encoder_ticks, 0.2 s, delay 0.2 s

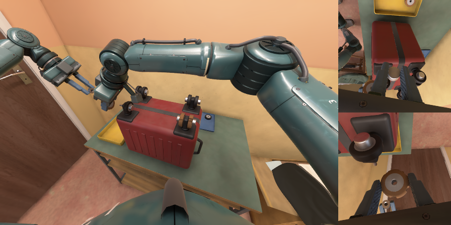R joints 107 -8 -93 76 92 -57 8, 451 236 347, 28 51 -82, -96 22 -19, 48. L joints 91 59 -71 66 116 -97 -98, 528 357 355, 7 -56 -82, 92 -29 28, 21. Torso joints 374. Base. Head 2 41. Camera 114 3 591, 76 3 -65, 3 -100 0
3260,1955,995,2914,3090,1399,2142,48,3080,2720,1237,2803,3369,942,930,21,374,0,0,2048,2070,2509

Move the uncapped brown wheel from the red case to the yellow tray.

3260,1954,995,2913,3090,1399,2142,39,3080,2720,1237,2802,3369,942,929,0,374,9,27,2061,2070,2509
